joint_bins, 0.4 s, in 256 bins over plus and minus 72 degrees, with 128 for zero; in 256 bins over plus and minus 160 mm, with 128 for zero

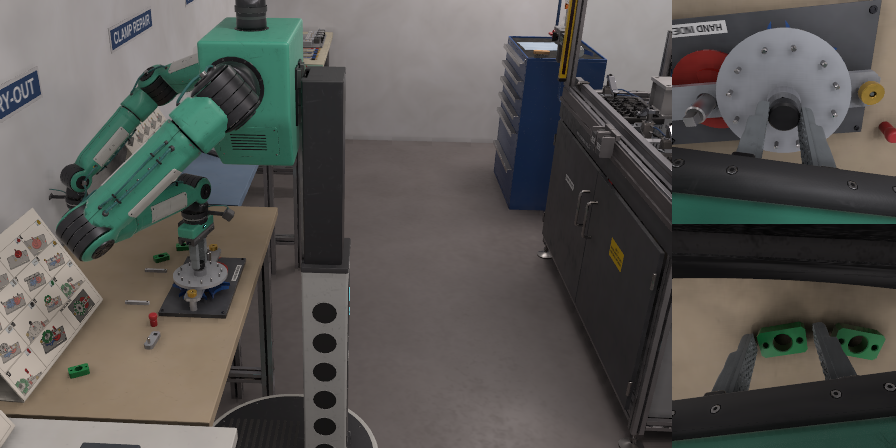R joints 68 25 -115 65 -99 47 -145, 647 -208 19, 8 2 -100, 22 -98 0, 54. L joints 49 23 -113 126 37 -86 -81, 215 45 103, -1 0 -100, 26 97 0, 28. Torso joints 905. Base. Camera -230 1693 1009, 4 -90 -43, -100 -5 1

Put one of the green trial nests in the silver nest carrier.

128 128 128 127 128 127 128 77 127 128 127 125 127 130 127 1 128 128 128 128
